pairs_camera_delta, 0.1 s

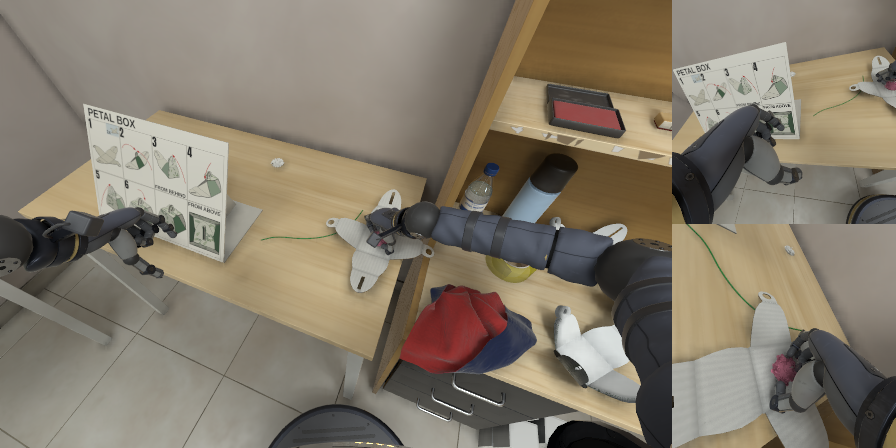R 112 45 790, 0 62 79, -45 -70 55, 27, tips 16 18 106, 16 76 107, 7 45 63, -10 42 56, -22 42 51. L -310 49 531, 34 57 75, 5 79 -62, 46, tips 15 -5 125, 15 -88 125, 6 -44 74, -10 -40 67, -22 -39 60. Base. Head -3 52. Camera 652, 0 -62 -79

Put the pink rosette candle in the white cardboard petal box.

R: position x=+0 y=+0 z=-1 rotation rx=-0.1 ry=+0.1 rz=+0.0 grip=-4 thumb thumb_x=+0 thumb_y=+1 thumb_z=+0 index index_x=+0 index_y=-2 index_z=+0 middle middle_x=+0 middle_y=+0 middle_z=+1 ring ring_x=+0 ring_y=+0 ring_z=+0 little little_x=+1 little_y=-1 little_z=+1 | L: position x=+0 y=+0 z=+1 grip=-1 thumb thumb_x=+0 thumb_y=+0 thumb_z=-1 index index_x=+0 index_y=+0 index_z=+0 middle middle_x=+0 middle_y=+0 middle_z=+1 ring ring_x=+0 ring_y=+0 ring_z=-1 little little_x=+0 little_y=+0 little_z=+0 | base forward=+0 left=+0 turn_left=+0.0 | head pan=-0.1 tilt=-0.1
